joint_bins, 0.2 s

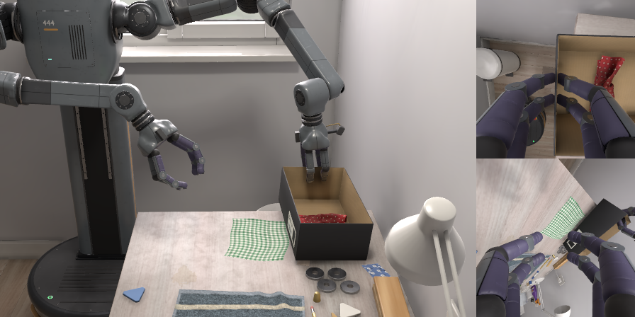R joints 77 -2 -96 90 61 -49 -23, 529 394 935, 17 60 -78, -59 70 40, 44, tips 22 -32 176, 22 31 176, -22 31 176, -22 -31 176. L joints 22 109 -63 80 -69 55 -24, 364 764 849, -3 11 -99, 100 8 -2, 0, tips 22 9 176, 22 -8 176, -22 -8 175, -22 8 175. Torso joints 645. Camera 1992 522 1687, -90 0 -43, 1 100 -1

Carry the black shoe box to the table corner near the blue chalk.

127 119 127 117 128 129 127 75 128 128 128 128 128 128 128 128 128 128 128 128 125 135 133 148 121 126 156 0 128 128 128 128 128 128 128 128 128 128 128 128 127
